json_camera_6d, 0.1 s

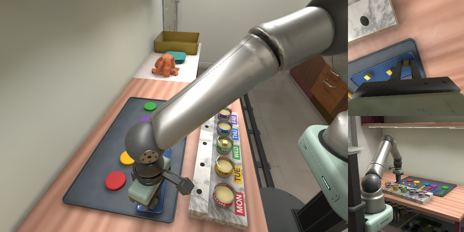R -53 221 464, -1 77 64, -43 57 -70, 24. Base. Camera 491, 1 -77 -63
{"arm": {"position": [-0.053, 0.221, 0.464], "rotation": [0.904, 0.277, -0.325, -0.427, 0.572, -0.700], "gripper": 0.024}, "base": [0.000, 0.000, 0.000]}

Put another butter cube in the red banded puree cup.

{"arm": {"position": [-0.053, 0.221, 0.464], "rotation": [0.900, 0.282, -0.332, -0.435, 0.569, -0.697], "gripper": 0.015}, "base": [0.000, 0.000, 0.000]}
